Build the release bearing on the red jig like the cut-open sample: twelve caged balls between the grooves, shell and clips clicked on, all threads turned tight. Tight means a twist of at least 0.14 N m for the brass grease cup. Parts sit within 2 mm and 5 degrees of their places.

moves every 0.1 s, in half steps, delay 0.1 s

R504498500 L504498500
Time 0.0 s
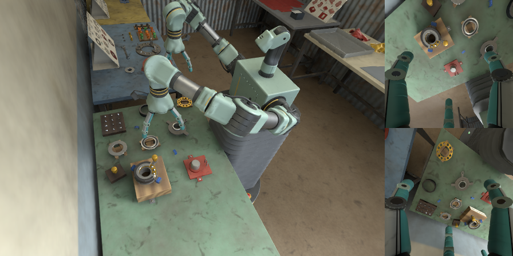C549 R489646475500600500533500405142t500418647i571541647m429541647e505605541 L481650386500600500467500595142t500582647i571459647m429459647e543608357

B499501504
B495503515
R504496498 B490506530
B484509544
B480512557
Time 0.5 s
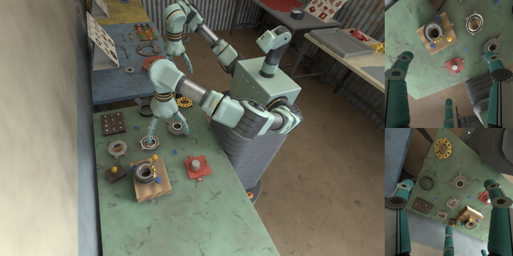C549 R490646469501600500538499407142t500418647i571541647m429541647e504605537 L487650379501600499462501593142t500582647i571459647m429459647e550607354

B477514567
B475515573
B473515576
B473515576
B474514573
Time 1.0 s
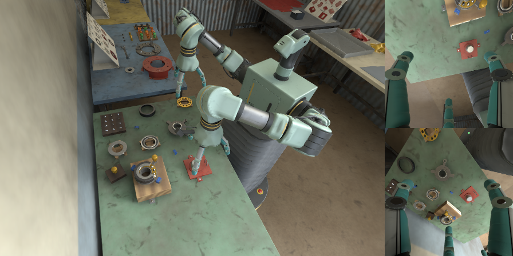C549 R506646439500600500560500420142t500418647i571541647m429541647e502605510 L525650351500600500440500580142t500582647i571459647m429459647e589607343

B477513566
B481511556
B485509543
B490506528
B496503513
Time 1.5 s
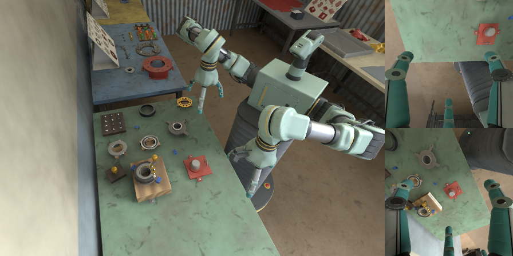C549 R523645418500600500574500433142t500418647i571541647m429541647e504605485 L560650336500600500426500567142t500582647i571459647m429459647e626608341

hold
hold
hold
hold
hold
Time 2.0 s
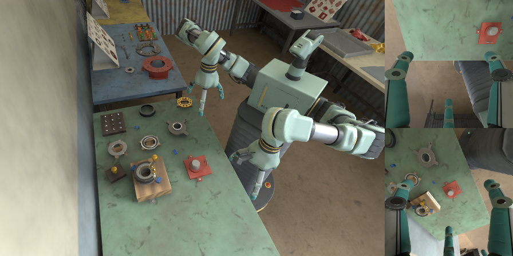C549 R523646417500600500575500434142t500418647i571541647m429541647e505605482 L560651336501600500425501566142t500582647i571459647m429459647e629608342

hold
hold
hold
hold
hold
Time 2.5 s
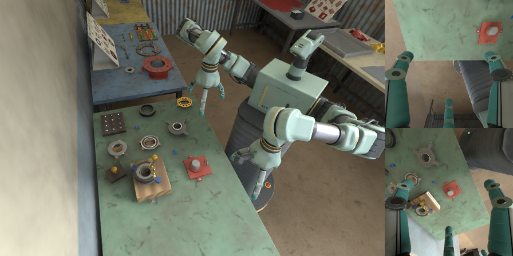C549 R523646417500600500575500434142t500418647i571541647m429541647e505605483 L561650336500600500425500566142t500582647i571459647m429459647e630608341

hold
hold
R498510506500490500500t500507500i494496500m506496500
R491528513500480500500t500512500i490494500m510494500
R480554525500462500500t500511500i490494500m510494500
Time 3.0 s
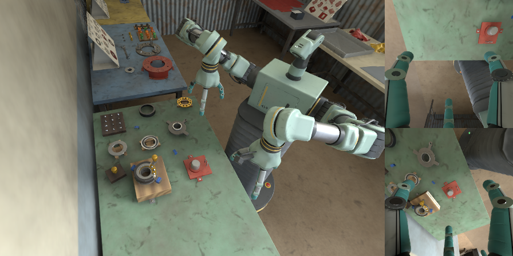C549 R523646418500600500576500436139t500422647i567538647m433538647e505605483 L561650336500600500425500566142t500582647i571459647m429459647e630608341

R470574536500448500500t500509499i492496499m508496499
R461594545500434500500t500505500i497498500m503498500
R457606549500424500500t500498501i497498501m503498501
R455614551500420500500t500508502i483490501m517490501
R453618553500418500500t500501500i499500500m501500500e486550563
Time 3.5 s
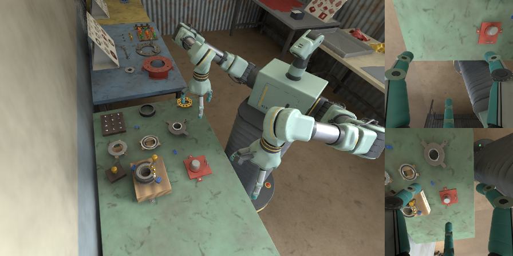C549 R516662425500600500595500469117t500432647i557533647m443533647e501614491 L561650336500600500425500566142t500582647i571459647m429459647e630608341

R453618553500416502500t500509500i490494500m510494500
R454618555500416502500t500497499i508505499m492505499
R456616555500416502500t500497499e496546554
R455618553500416500500e495550552
R453618553500416500500e499542548
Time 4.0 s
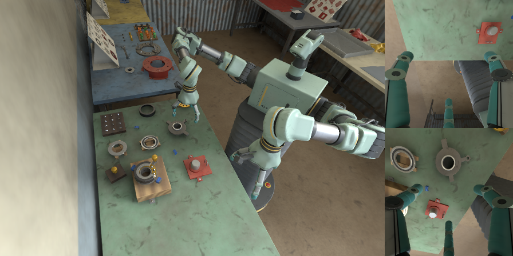C549 R507686435500600500597500523112t500435647i555532647m445532647e498624503 L561650336500600500425500566142t500582647i571459647m429459647e630608341

R453616553500418500500e499544544
R457608551500422502500e501538538
R463598547500430502500e502528528
R470578536500442502500
R478558528500456500500
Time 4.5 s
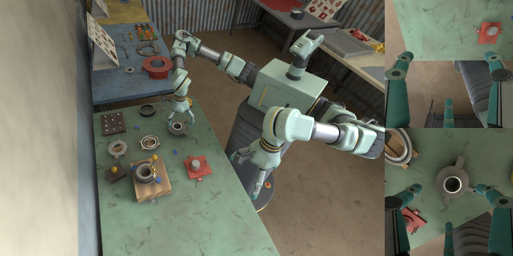C549 R498707444500600500573500569115t500434647i557533647m443533647e498632512 L561650336500600500425500566142t500582647i571459647m429459647e630608341

R487532517
R495516508
hold
hold
hold
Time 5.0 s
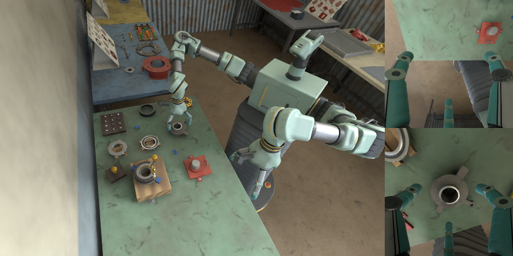C549 R495714447500600500562500579115t500434647i557533647m443533647e499634514 L561650336500600500425500566142t500582647i571459647m429459647e630608342

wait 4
R506494502
R506492502
hold
hold
hold
R504512502
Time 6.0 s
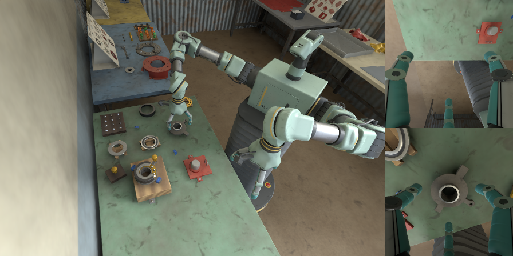C549 R496713447500600500562500579115t500434647i557533647m443533647e499634515 L561650336500600500425500566142t500582647i571459647m429459647e630608342

R504530502e495500488
R504552504e493498478
R504562502e490494471
R504560502e490496469
R504550502e492494470
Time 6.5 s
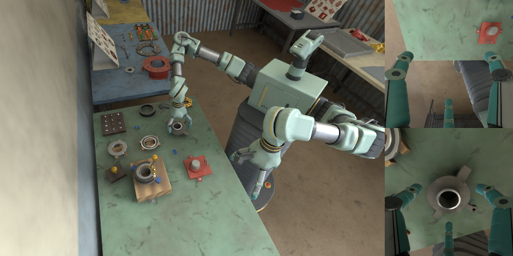C549 R496721447500600501562499579115t500434647i557533647m443533647e498634513 L561650336500600500425500566142t500582647i571459647m429459647e630608342

R504532502
hold
R502504500
hold
hold
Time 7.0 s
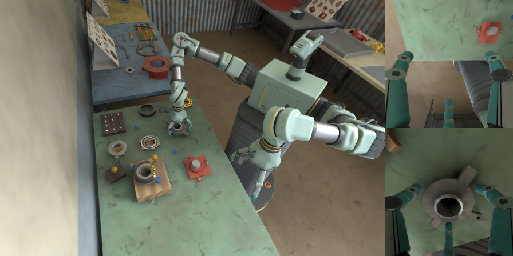C549 R496726447500600500562500579115t500434647i557533647m443533647e497634509 L561650336500600500425500566142t500582647i571459647m429459647e630608342

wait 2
Rt500507500i497498500m503498500
hold
Ri497498500m503498500
Ri497498500m503498500
Ri497498500m503498500
Ri496498500m504498500
Rt500502500i496498500m504498500
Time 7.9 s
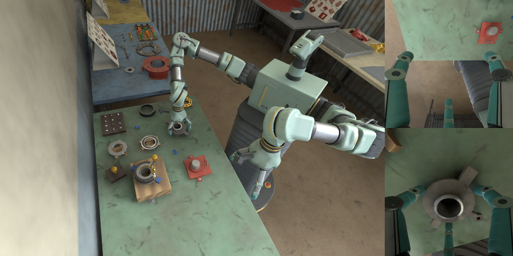C549 R496727447500600500562500579103t500441647i552530647m448530647e497634509 L561650336500600500425500566142t500582647i571459647m429459647e630608342

Rt500503500i496498500m504498500
Rt500503500i501500500m504498500
Rt500504500i494496500m506497500
Rt500516500i478487498m521488498
Rt500528497i463479492m535479492
R502488504t500532495i459477489m540477489
R501474508
R494462528
R486452561500502502500i460476488m539479488
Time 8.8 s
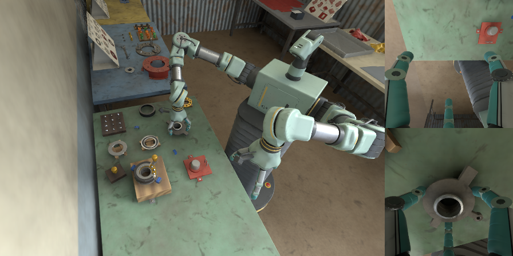C549 R496726448500600500562499579095t500444647i548528647m453526647e497634510 L561650336500600500425500566142t500582647i571459647m429459647e630608342

R478450594500504502500
R476458614500506502500e549580633
R474466620500506500500e559628636
R474476620500506500500e564676618
R474482622500508500500e573680597
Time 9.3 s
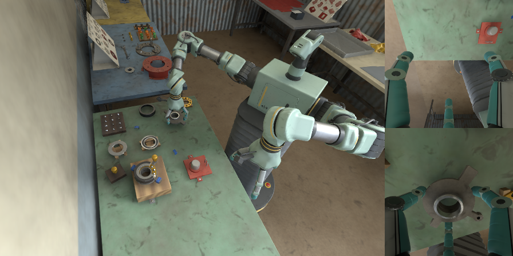C549 R491719464499600500564501577095t500444647i549528647m453527647e505643531 L561650336500600500425500566142t500582647i571459647m429459647e630607341

R474486624502510498500
R471484642502512498500
R467484663502514500500
R465482673502516500500
R466482675504520500500
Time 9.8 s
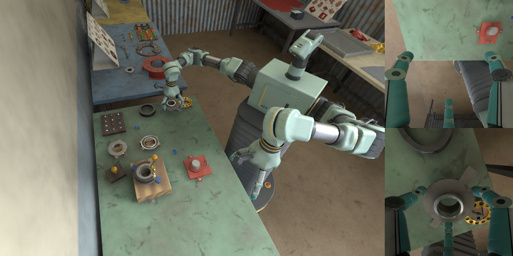C549 R484717488500600499568501573095t500444647i549528647m453527647e520673548 L561650336500600500425500566142t500582647i571459647m429459647e630608341

R472480652504522500500
R480478620504524502500
R494478563502524502500
R510476505502524502500
R528478444502524500500i461475489m539480489
